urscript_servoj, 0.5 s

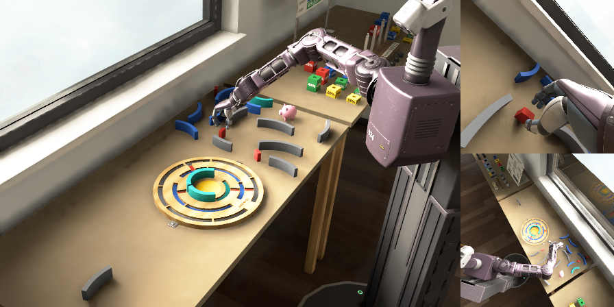R joints 69 85 -102 87 44 -39 80, 411 -550 855, 0 0 -100, 69 -72 0, 29, tips 12 18 104, 20 59 106, 6 60 105, -8 33 56, -18 32 50. Torso joints 694. Base. Camera 798 1035 1847, -21 -80 -56, -97 23 3
servoj([1.1970, 1.4897, -1.7877, 1.5270, 0.7685, -0.6856, 1.4017])
rq_move(165)
set_thumb([0.012, 0.018, 0.104])
set_index([0.020, 0.059, 0.106])
set_middle([0.006, 0.060, 0.105])
set_ring([-0.008, 0.033, 0.056])
set_little([-0.018, 0.032, 0.050])
set_torso([0.694])
set_base([0.000, 0.000, 0.0000])

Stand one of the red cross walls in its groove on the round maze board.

servoj([1.1436, 1.4423, -1.8061, 1.4656, 0.7267, -0.6163, 1.4553])
rq_move(207)
set_thumb([0.012, 0.026, 0.104])
set_index([0.020, 0.052, 0.105])
set_middle([0.006, 0.053, 0.105])
set_ring([-0.008, 0.034, 0.055])
